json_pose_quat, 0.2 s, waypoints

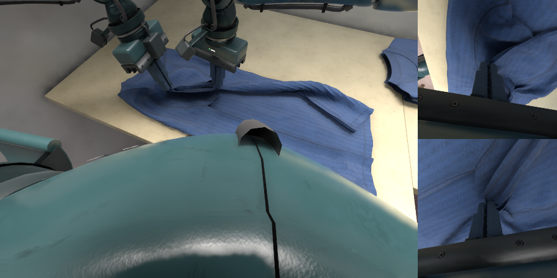R 429 62 833, 2 -1 -100, 40 92 0, 2. L 384 186 847, -4 -31 -95, 98 -17 1, 3. Base. Head 12 62. Camera 92 13 1155, 46 10 -88, 21 -98 0
{"right": {"position": [0.429, 0.062, 0.833], "rotation": [0.011, 0.205, 0.979, -0.003], "gripper": 0.002}, "left": {"position": [0.384, 0.186, 0.847], "rotation": [0.106, 0.758, 0.634, -0.116], "gripper": 0.003}, "base": [0.000, 0.000, 0.000], "head": [0.208, 1.082]}

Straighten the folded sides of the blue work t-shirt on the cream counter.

{"right": {"position": [0.426, 0.062, 0.825], "rotation": [0.006, 0.206, 0.979, -0.001], "gripper": 0.000}, "left": {"position": [0.380, 0.187, 0.832], "rotation": [0.103, 0.758, 0.633, -0.119], "gripper": 0.005}, "head": [0.208, 1.080]}
